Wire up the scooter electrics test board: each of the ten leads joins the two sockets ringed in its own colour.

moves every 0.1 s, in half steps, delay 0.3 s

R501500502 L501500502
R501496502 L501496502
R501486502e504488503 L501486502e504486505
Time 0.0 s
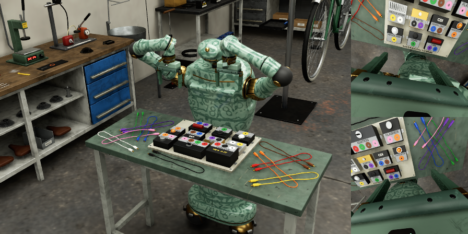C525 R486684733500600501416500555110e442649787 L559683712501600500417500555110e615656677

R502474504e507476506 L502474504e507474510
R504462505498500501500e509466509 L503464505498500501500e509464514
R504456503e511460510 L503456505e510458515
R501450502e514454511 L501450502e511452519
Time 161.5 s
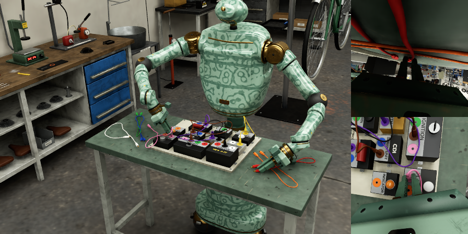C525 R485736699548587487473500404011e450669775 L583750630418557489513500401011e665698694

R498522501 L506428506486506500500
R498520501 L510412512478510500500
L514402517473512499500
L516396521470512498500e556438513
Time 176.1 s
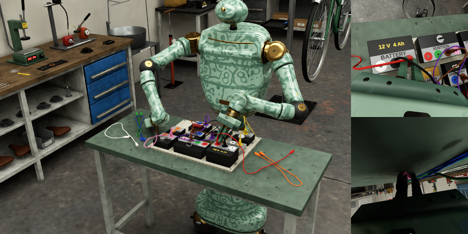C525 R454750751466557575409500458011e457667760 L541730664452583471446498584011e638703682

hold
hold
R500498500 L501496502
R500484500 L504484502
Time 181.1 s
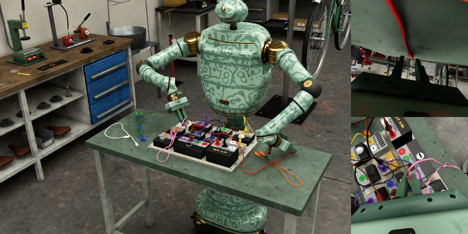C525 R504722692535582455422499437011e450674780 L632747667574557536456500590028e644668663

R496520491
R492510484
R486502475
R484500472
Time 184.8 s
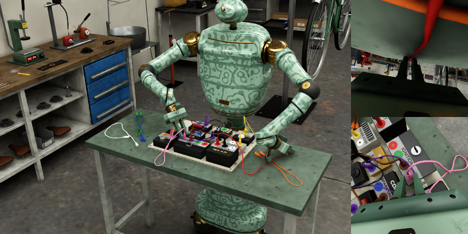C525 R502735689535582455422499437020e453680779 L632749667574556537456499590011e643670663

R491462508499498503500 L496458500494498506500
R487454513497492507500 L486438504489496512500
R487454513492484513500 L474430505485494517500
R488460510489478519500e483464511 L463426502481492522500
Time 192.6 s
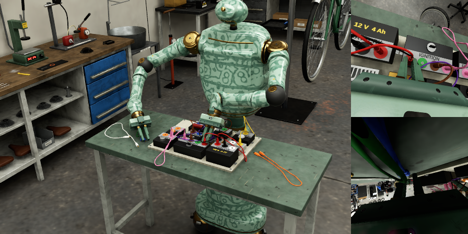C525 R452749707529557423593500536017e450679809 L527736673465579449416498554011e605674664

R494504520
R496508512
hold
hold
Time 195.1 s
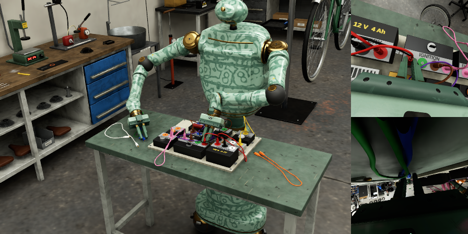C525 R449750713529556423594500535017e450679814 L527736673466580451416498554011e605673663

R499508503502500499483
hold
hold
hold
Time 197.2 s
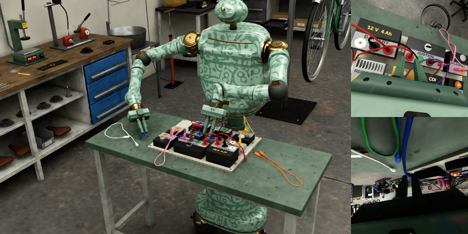C525 R451739712529562427590508543011e447669814 L531725676468584455414495551038e608667661

R534448471510476530500 L560460497535480499500
R537452469510476530500 L562468493535480499500
R540452469511476531500 L566474491533480500500
R541454471511476531500 L569480489532480498500
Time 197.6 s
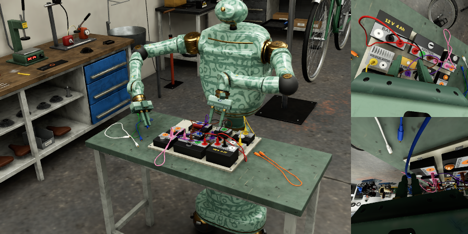C525 R456727706527573437578523559011e444659808 L541714677474592471408486536040e618658658

R545458471510476530500 L570488486534480497500
R550462470510476530500 L568494484535480499500
R552466473510476530500 L567500483535480499500
R554470477510476530500 L566506481532480498500
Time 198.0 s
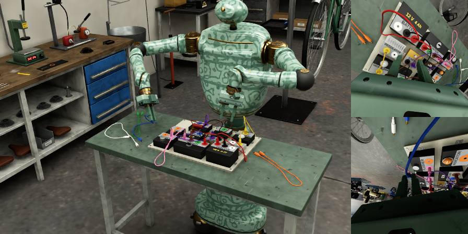C525 R464717700520582447560533573011e443653799 L554708675478597491404480518040e636654658

R558474479510476530500 L565512482532480498500
R561478484510476530500 L563516483532480498500
R564484489509476528500e529456427 L562520481532482498500
R566490495511476528500 L559528481532480498500
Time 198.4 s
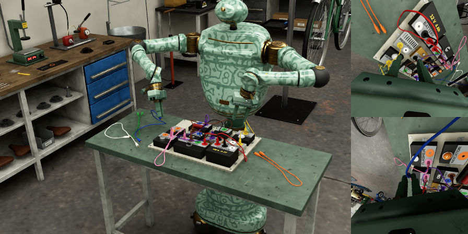C525 R475710694510589455538538584011e444646785 L569708672479597512402479498040e653654663

R565498501511476528500 L555532481531480499500
R566506507510476530500 L553538482532482498500
R565512515510476530500 L548542483532482498500
R564518521510476530500 L543550486532480498500
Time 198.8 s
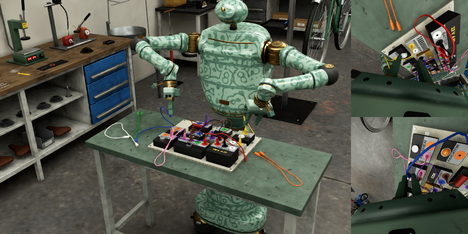C525 R488706691498593462514538592011e450637770 L582712668477592532404483479040e664654669

R558524524510476530500 L536554489532480498500
R552530528509476528500 L526556493528482499500
R550536532510476530500 L518558495525484498500
R545540533510476530500 L512550497518490498500
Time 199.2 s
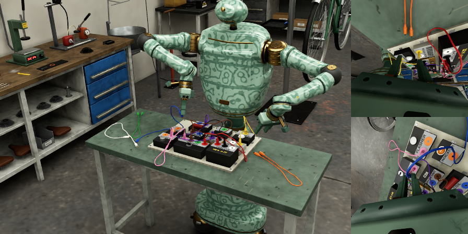C525 R502708693483593467489531594011e459631755 L592721664472582549408491462040e668657672

R541544533510476530500 L506538498
R535548532510476530500 L502524499500498500500
R530552531510476530500 L500512500
R526554526508480523500 L500504500
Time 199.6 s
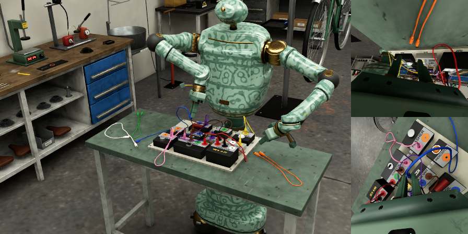C525 R513716699469590469467520592011e473628742 L596733663466572561413500451040e666662672

R522556519505486516500 L500500500500500500500
R516550514504492509500
R507536507
R503522505
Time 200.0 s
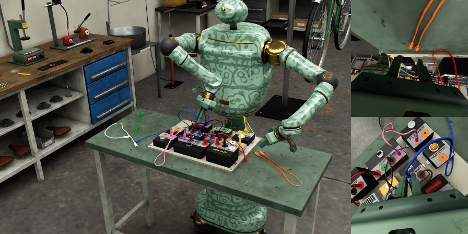C525 R520727706457584468449506586011e489632731 L597737663466572560413500451040e665664671

R501510502
R501504502
R501502502
hold
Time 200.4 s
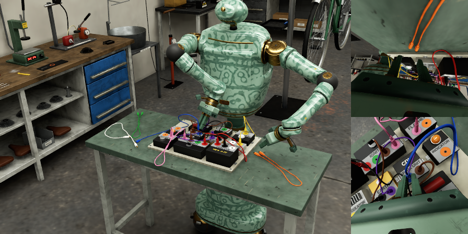C525 R522735707454583468446502584011e495638727 L597736663466572561413500451040e665664671

hold
hold
hold
hold
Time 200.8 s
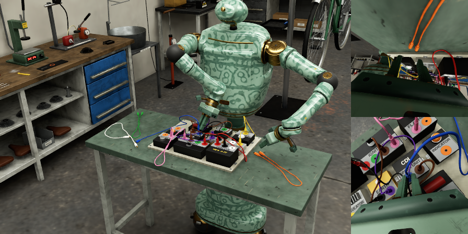C525 R522736708454583468446502584011e495639727 L597736663466572561413500451040e665664671

R507496500 L496510512500502500477
R513494501 L490524521
R510498501 L489538524500502500500
R506506501 L490544518500502500500
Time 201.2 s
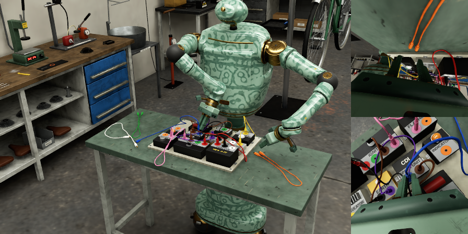C525 R522736708454583468446502584011e495639727 L597736663466572561413500451040e665664671

R501508502 L495544510
R499504498 L498536504
R494502494 L499526503
R488500493 L501516502498500501483
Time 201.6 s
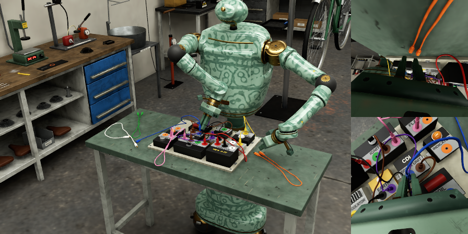C525 R524736708454583468446502584011e497639727 L595744667467572561412500452017e663667671

R482500488 L501518502499502498500
R480500484
R503500501 L499500498500500500500
hold
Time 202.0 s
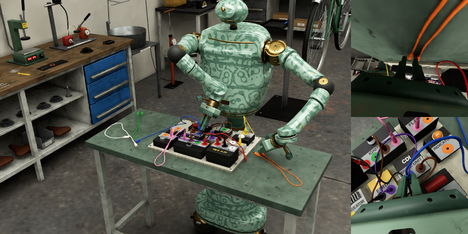C525 R523737707454583468446502584011e496640727 L594748667465571561412499452013e661669671

L499504498
hold
hold
R509500492 L500502500500500500512
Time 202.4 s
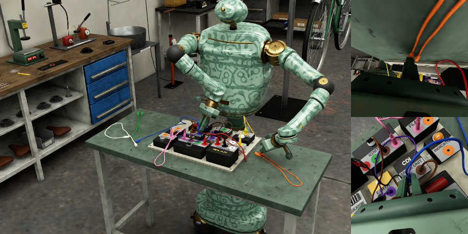C525 R522737706454583468446502584011e496640727 L594747667466571562412499452000e661669671

R517500486 L502496499500500500528
R520500482 L503490498
R517500482 L504480495
R514500484 L504478495
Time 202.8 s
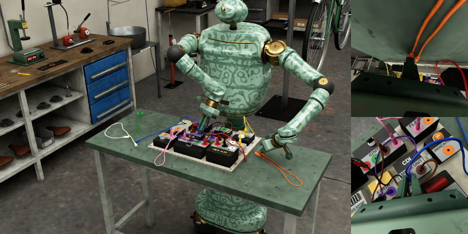C525 R523737706454583468446502584011e496640727 L594747667466571562412499453009e661669671

R510500489 L503478493
R503496498 L503480493
R498492504 L502484496500500500503
R492490513 L502488499
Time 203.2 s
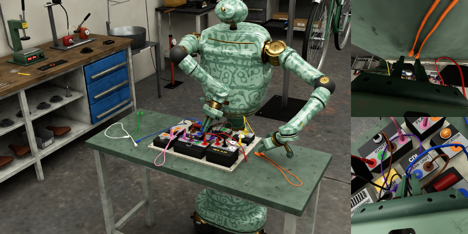C525 R527737702454583468446502584011e499641726 L595744666466571562412499453028e662668671

R488492518 L502492499
R484494520
R484496520
R488498515
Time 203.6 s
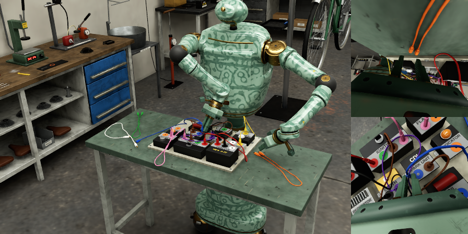C525 R526736702454583468446502584011e499640726 L595741665466571562412499453031e663666671

R492500510
hold
hold
hold
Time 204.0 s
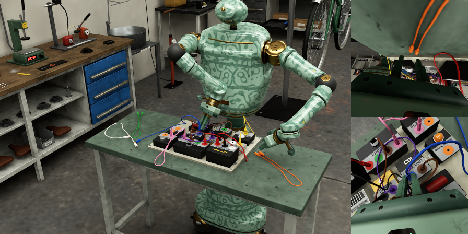C525 R523735706454583468446502584011e496638727 L596741665466571562412499452031e663666671

R498478508 L502512496499498498487
R495458515 L506524494498496497500
R494454520 L507530496
R496464519 L506530498
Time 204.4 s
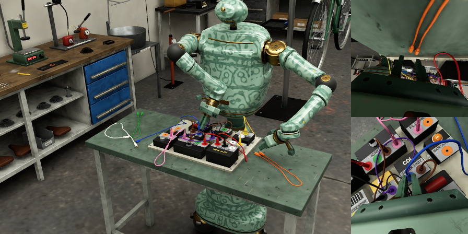C525 R523735707454583468446502584011e496638727 L596741664466571561412499452031e663666671

R498478511 L503528498
L502522499
hold
R499500503 L500502500
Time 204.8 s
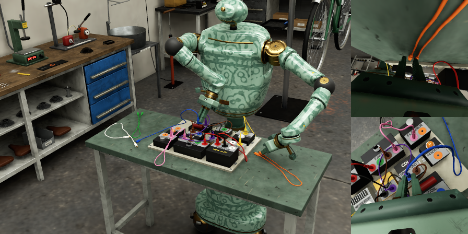C525 R522726710455583468446502584011e494631729 L597747663466572561413500451018e662669671

hold
hold
R497514495 L499502498
R495530492 L496504498
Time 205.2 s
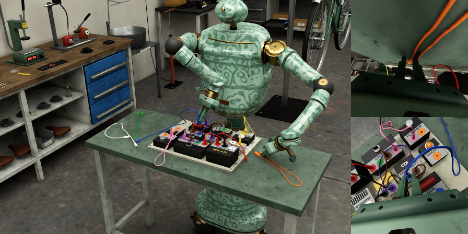C525 R522726711454583468446502584011e494630729 L597749663466572560413500451018e661670671

R496538493 L493504500
R498536497 L489504502
R502530499e500532496 L488504508
R500524500e502524496 L490504514
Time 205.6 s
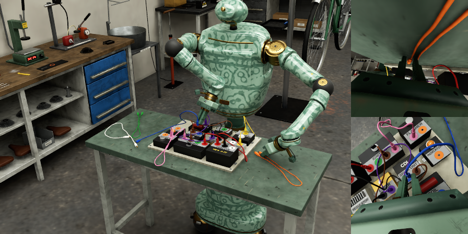C525 R521730710454583468446502584011e494632729 L597750663466572561413500451017e660670671

R502516496e505514497 L492506517
R506508494e503510498 L494506520
R510502489e503504498 L496508519
R510500486 L495510515501500497482
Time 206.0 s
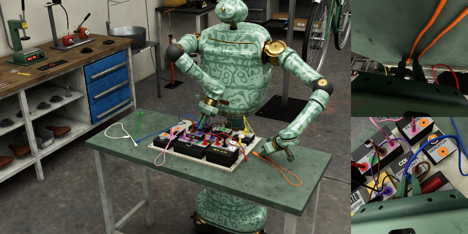C525 R521736709454583468446502584011e494638728 L595750664465572560413499451018e660670671

R510498486 L495508510
R508500487
R501500497
R494500506
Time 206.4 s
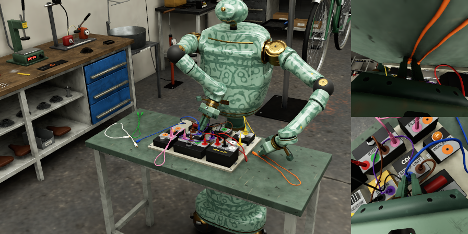C525 R523737707454583468446502584011e496640727 L594750666466573560413500451011e661670671

R493498507
R494500506
hold
hold
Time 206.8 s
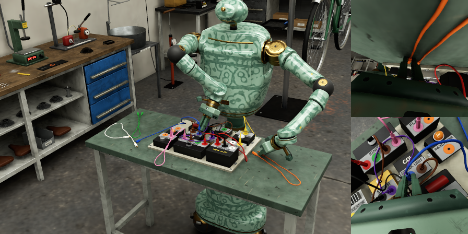C525 R523737707454583468446502584011e496640727 L594750667466572560413500451011e661670671

R500502500
R500506500
R500512500
R500514500
R498512501
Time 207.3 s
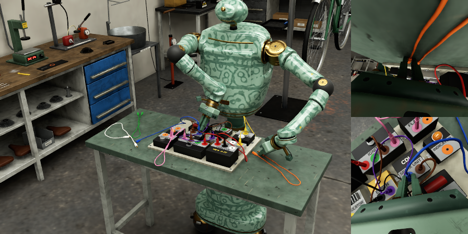C525 R523737707454583468446502584011e496640727 L594750667466572560413500451011e661670671

hold
hold
R498504501503500498500 L498490504
R500500500 L497470502
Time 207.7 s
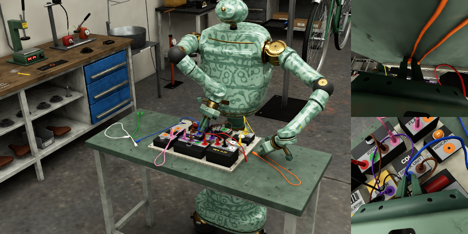C525 R523738707454582467446503584011e497641727 L594750667466572560413500451011e660670671

R500494500503500498500 L495444496488506500500
R500490500 L497428492477512501500
R500484500 L497418488471514502500
R501480502 L496414483468516502500
R501486502 L494412480467518500500
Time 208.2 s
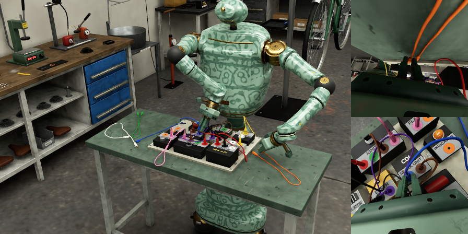C525 R523738707455584469446501584011e496641727 L593744666467574558412499452011e663667671

R500494500 L494412480467518500500
R500496500 L494412480465518501500
L497412481465516501500
L498412482465516501500
